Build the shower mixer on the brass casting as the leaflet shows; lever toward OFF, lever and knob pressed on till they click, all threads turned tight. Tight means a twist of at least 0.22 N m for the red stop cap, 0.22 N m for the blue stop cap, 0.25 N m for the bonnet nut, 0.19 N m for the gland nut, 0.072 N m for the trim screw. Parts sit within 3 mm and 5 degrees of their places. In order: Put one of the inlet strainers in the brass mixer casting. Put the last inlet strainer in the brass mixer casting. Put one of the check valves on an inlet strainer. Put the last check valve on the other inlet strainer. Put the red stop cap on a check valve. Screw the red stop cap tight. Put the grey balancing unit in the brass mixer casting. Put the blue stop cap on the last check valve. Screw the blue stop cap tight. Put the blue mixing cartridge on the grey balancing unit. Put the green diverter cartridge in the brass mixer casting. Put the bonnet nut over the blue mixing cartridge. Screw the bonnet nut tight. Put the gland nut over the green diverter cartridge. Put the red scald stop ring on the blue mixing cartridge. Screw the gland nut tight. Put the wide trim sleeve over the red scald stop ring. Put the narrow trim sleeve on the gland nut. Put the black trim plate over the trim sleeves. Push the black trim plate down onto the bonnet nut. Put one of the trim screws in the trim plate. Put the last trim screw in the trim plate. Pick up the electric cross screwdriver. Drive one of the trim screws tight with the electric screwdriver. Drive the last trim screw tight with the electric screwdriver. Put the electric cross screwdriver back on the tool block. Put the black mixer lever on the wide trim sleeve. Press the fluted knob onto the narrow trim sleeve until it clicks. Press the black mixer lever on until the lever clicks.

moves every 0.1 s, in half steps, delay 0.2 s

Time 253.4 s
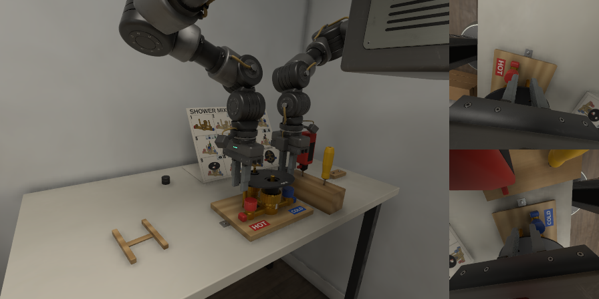C517 R552575427501600500558499418023e586472463 L514575399499600499442500581026e465479378

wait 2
R492500492
L506500502
R495500491 L507500503
hold
R499498493 L511498505
R498498495
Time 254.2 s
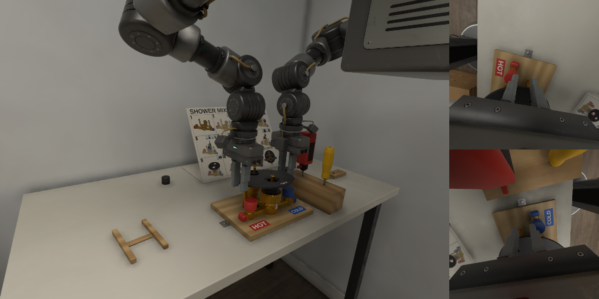C517 R552575427501600500558499418023e586472463 L514575399499600499442500581026e465479378

R497498497 L510498506
hold
R493500497 L506498507
R491500496 L504498506
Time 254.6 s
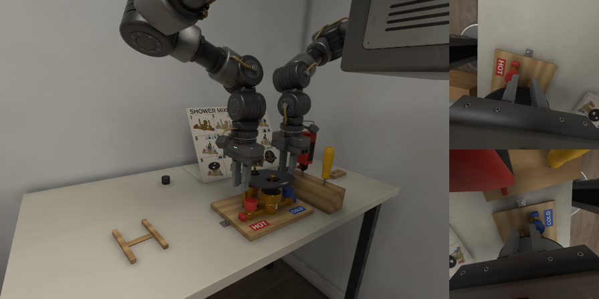C517 R553575427501600500558500418023e587473464 L514575399499600499442500581026e465480378

R492498494
R492498492 L506498502
R495498491
R495502491 L507502503
